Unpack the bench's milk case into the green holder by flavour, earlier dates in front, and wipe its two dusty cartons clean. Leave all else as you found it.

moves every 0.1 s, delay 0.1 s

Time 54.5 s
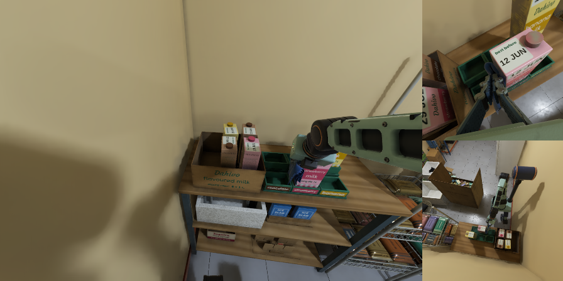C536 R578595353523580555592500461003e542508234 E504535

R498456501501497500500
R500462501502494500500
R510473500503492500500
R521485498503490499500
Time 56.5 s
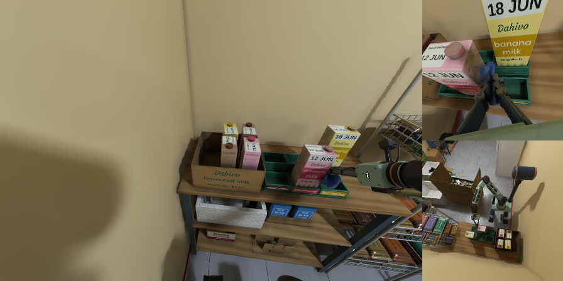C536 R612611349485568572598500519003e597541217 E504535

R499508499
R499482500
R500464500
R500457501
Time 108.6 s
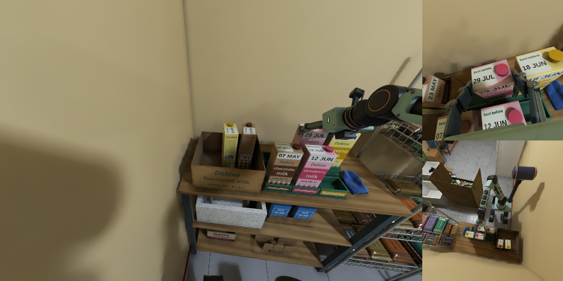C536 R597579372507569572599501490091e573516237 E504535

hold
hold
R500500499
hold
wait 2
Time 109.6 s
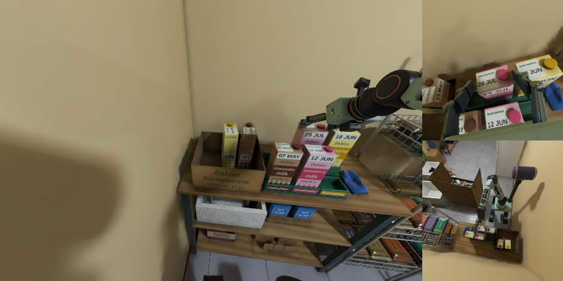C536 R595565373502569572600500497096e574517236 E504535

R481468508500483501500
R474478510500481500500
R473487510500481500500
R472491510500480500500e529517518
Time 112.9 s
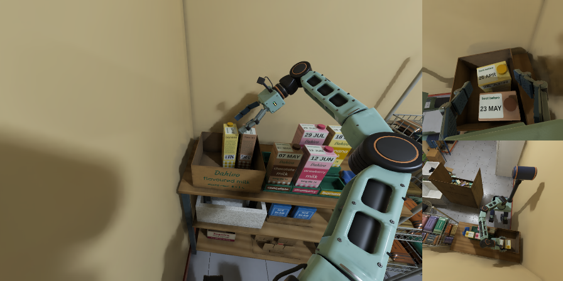C536 R527583391428569498497500600104e593560310 E504535

R486519499
R493510500
R498503500
hold
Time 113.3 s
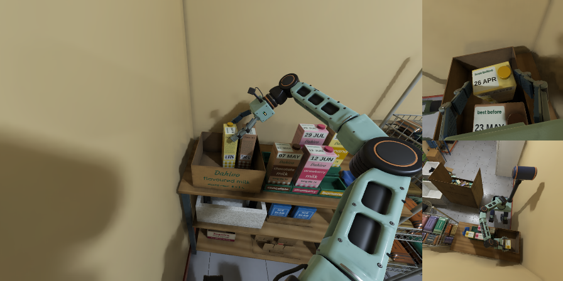C536 R522590391428569498497500600104e594561309 E504535

R500500500500500500475
hold
hold
hold
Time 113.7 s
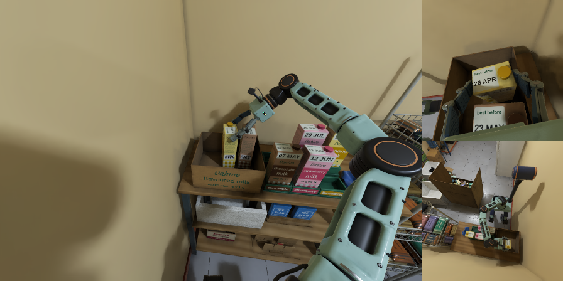C536 R522590391428569498498500600089e594561309 E504535

hold
hold
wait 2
R500486499
R500471499
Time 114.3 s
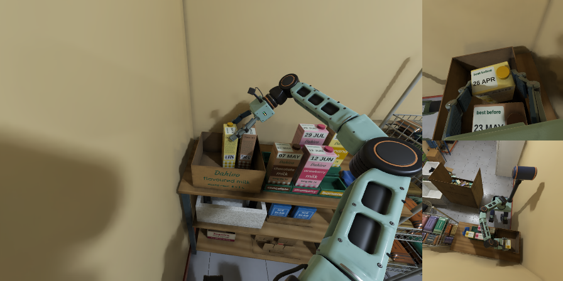C536 R522590391428569498498500600088e594561309 E504535

R498451499
R499441498
R499438498
R498440497501502502500
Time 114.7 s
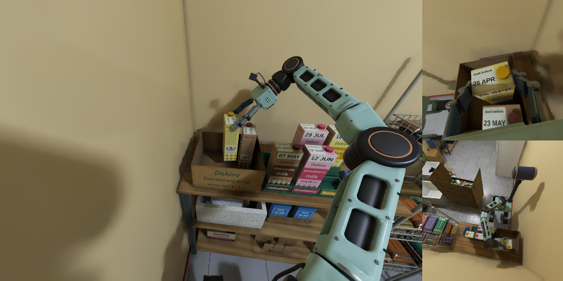C536 R522567390429570497497501600088e584552312 E504535

R497442496501506502500
R498441493502509501500
R499441490502510501500
R500442487501512501500
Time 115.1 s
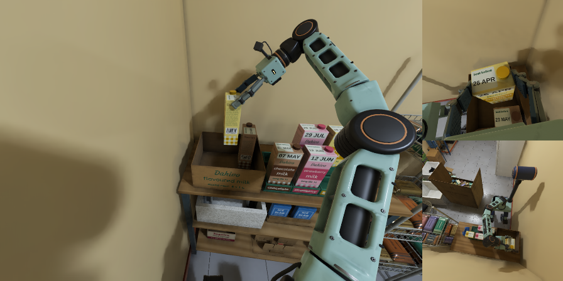C536 R521544388429570506508500600088e577542309 E504535

R505448482501513502500
R512455477501513502500
R525464473500514501500
R534473471500515500500
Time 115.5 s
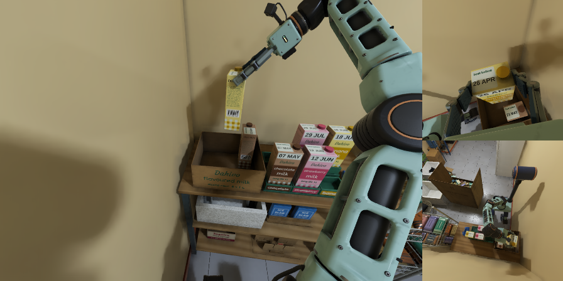C536 R524527380430569518525500597088e579532296 E504535

R543482472501516501500
R549487474501516501500
R551489477500517500500
R553490479500518500500
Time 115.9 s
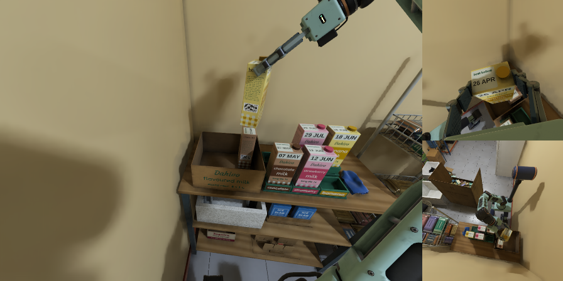C536 R543521369437569535548500588088e588527274 E504535

R553491480500518501500
R554493482500518501500
R553494483500518500500
R553495483500519500500
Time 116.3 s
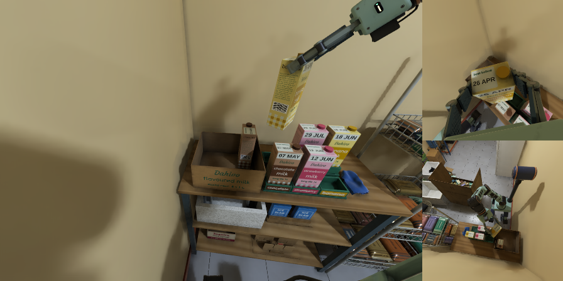C536 R565518362449569551570500571088e590526257 E504535

R554496483500519500500
R555497483501519500500
R556499484501519500500
R555500484500518500500
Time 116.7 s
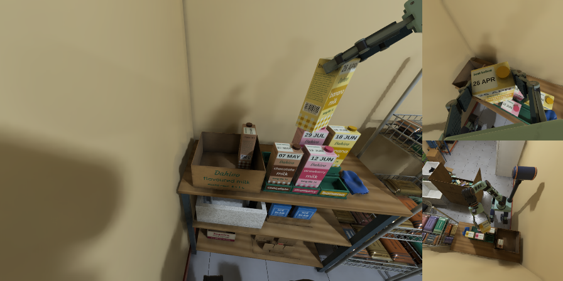C536 R588518355465569563588500548088e589525246 E504535

R554503485500518500500
R552507486501517500500
R547514487501515500500
R542521489500514500500
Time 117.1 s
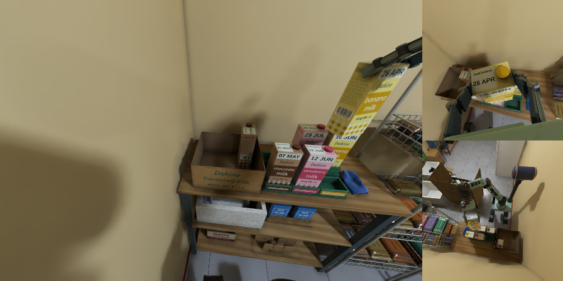C536 R611521350483569570597500524088e589526238 E504535

R529531492500513500500
R518540495500513500500
R506545497499512500500
R499551498499511501500
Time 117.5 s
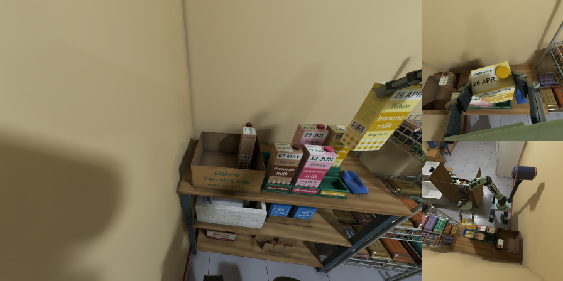C536 R623540348499568573600499501088e586527226 E504535

R495552499499509501500
R494552499499507500500
R495550500498504500500
R495548499
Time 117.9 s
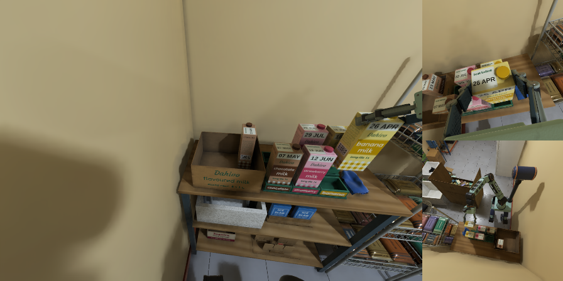C536 R622564349508569572599499490088e581527218 E504535

R496539499
R497529499e508508496
R498513499500499500500e506506498
R499502499
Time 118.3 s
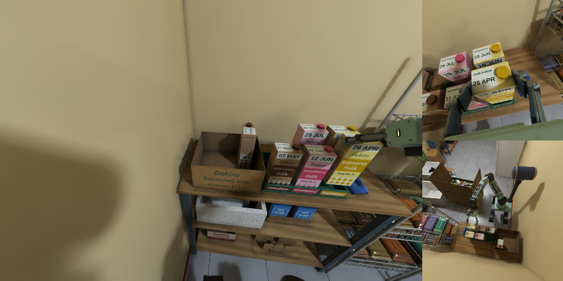C536 R621577349507570571599500490088e583529217 E504535

hold
hold
hold
hold
R499497499
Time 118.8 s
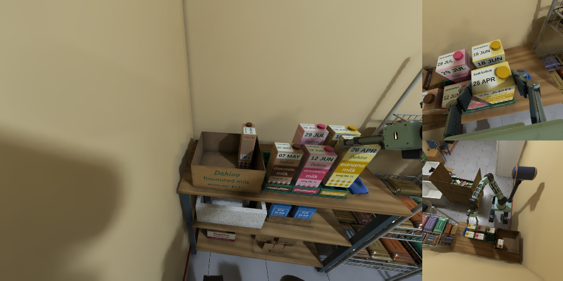C536 R621577349507570571600500490088e584529217 E504535

R499496499
hold
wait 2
R499499499501500500500
R500501498
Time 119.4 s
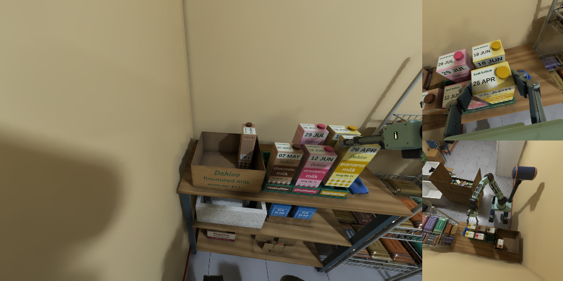C536 R621577349507569572600500490088e584529217 E504535

R501502498
R501503499
R499503499501499501500
R499503499
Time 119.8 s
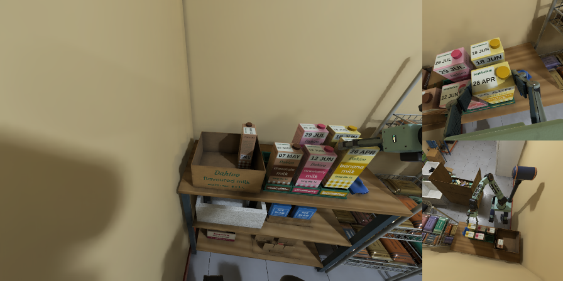C536 R621580349506569572600501491088e585530216 E504535

R500502498
R500502499
R500503498
R500503499
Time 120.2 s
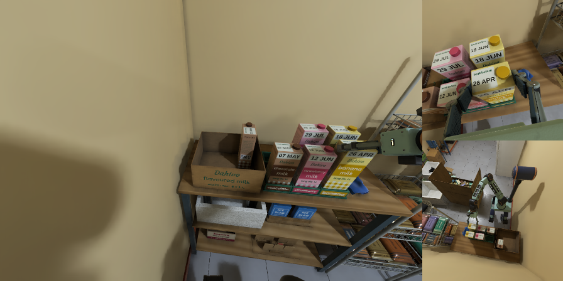C536 R622582349506569572600501491088e585531216 E504535

R499503499
R499502499
R499503499
R500503499
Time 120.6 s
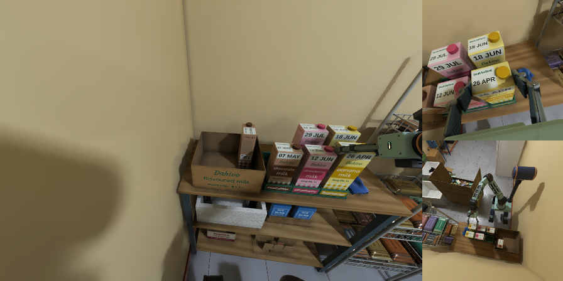C536 R622585349506569572600501491088e586531216 E504535

R499503498
R500502498
R500502499
R499503499
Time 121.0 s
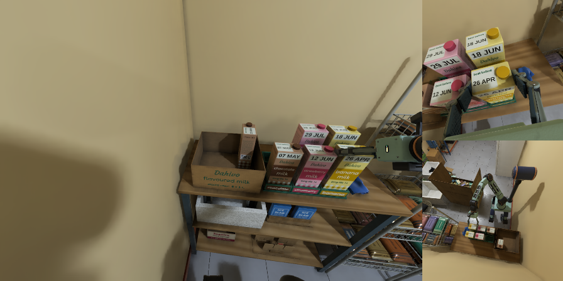C536 R622587349506569572600501491088e586532216 E504535

R499503499
R499503499
R500503499
hold
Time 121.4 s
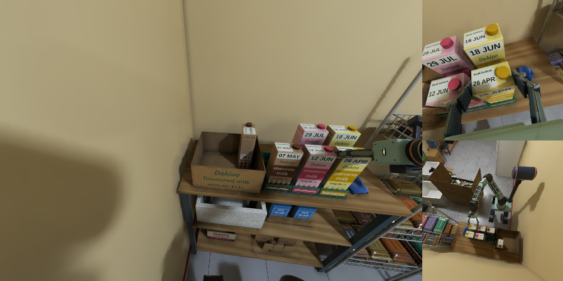C536 R622589349506569572600501491088e587532216 E504535

R499500499
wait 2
R500502500500500499514
R501501499500500499507
R500501499
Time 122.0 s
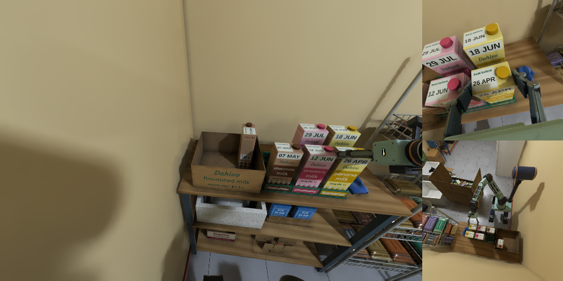C536 R622589349506569572600500491095e587532216 E504535

hold
hold
hold
hold
R500484501
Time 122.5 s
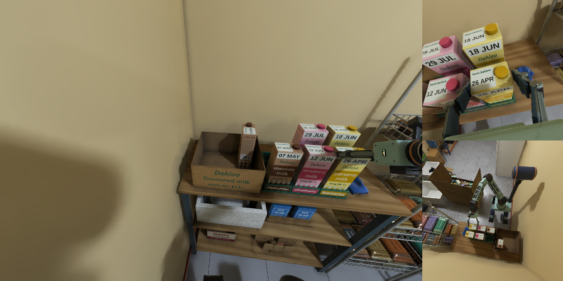C536 R622589349506569572600500491095e587532216 E504535

R501468501
R497460502
R490460505500501500478
R475466508
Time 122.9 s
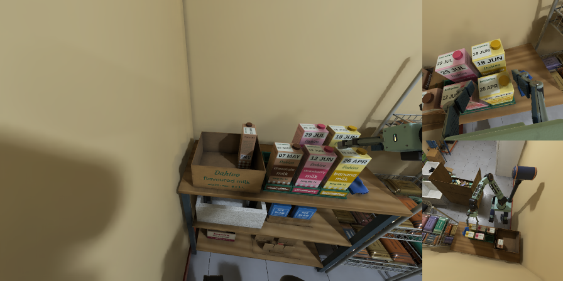C536 R620574350507569572600500491095e583528217 E504535

R460474510
R450484511501500500500e477486500
R447489512e476487500
R447492511501500500500e476487501
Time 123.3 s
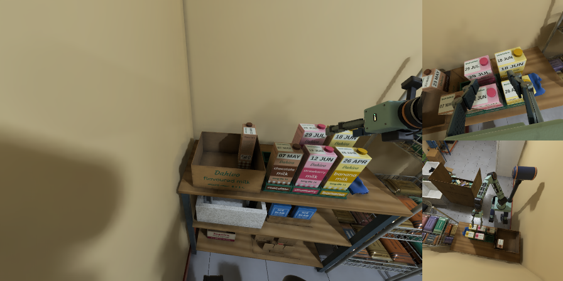C536 R600566354507568573599500490073e572521218 E504535

R447495512501501500500e476488503
R447497512
R446498513
R445499514501499500500
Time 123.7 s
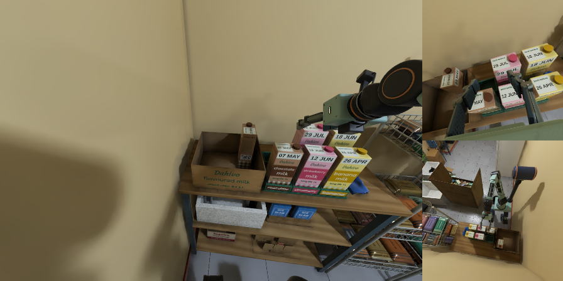C536 R577564359509568573599500488073e561516221 E504535

R446501516
R447503517501500501500
R448505519
R450509522501500500500
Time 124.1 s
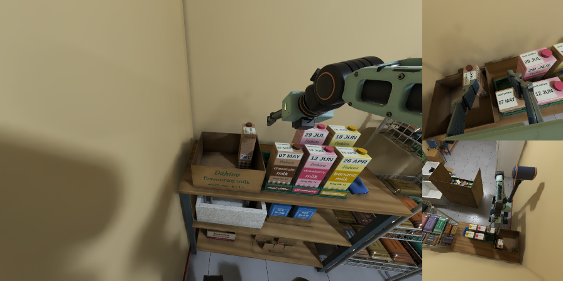C536 R551566367509567573599500487073e551511227 E504535

R454513524
R465518524
R479519521
R492512512
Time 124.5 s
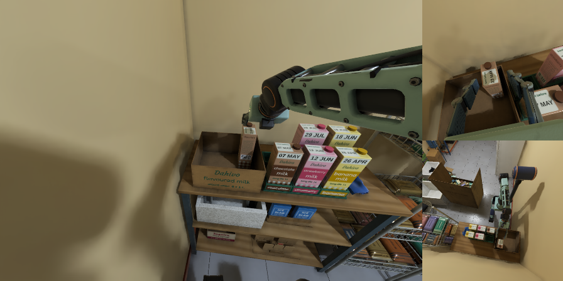C536 R539573376510567573599499487073e542507239 E504535

hold
R500500499
hold
R500502501
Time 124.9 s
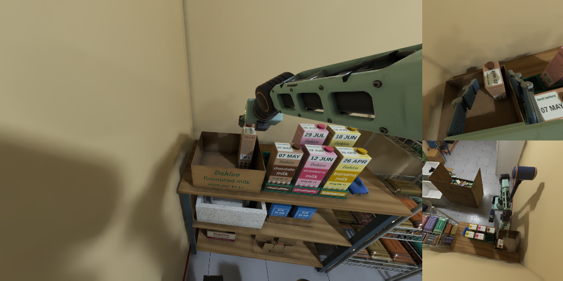C536 R538574377510567574599500487073e542507240 E504535

R499510508
R498522515
R499530520
R502532521
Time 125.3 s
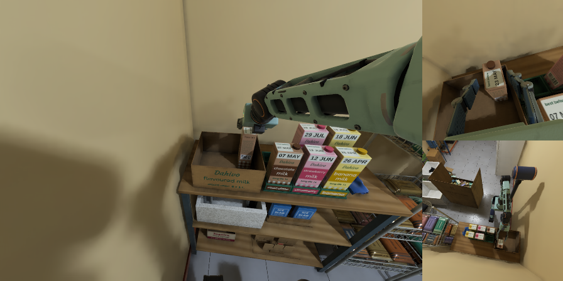C536 R538584384510567574599500487073e538506248 E504535

R502527518501499500500
R502521514
R502511507
hold
